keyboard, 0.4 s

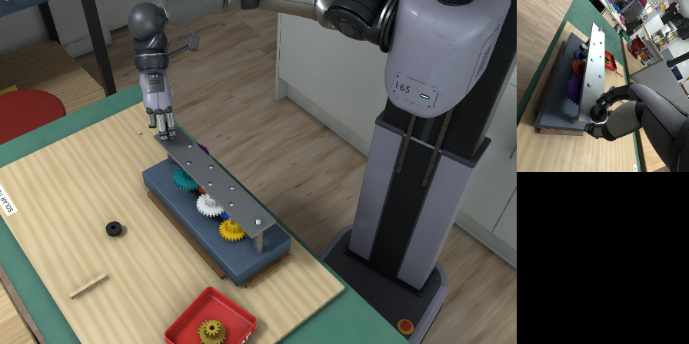R -174 720 782, 0 100 1, 15 1 -99, 35, tips 13 15 105, 20 63 105, 5 63 105, -8 34 55. Base. Camera 1730, 0 74 68, 100 -1 0

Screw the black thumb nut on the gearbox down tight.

> s1 q48 x1
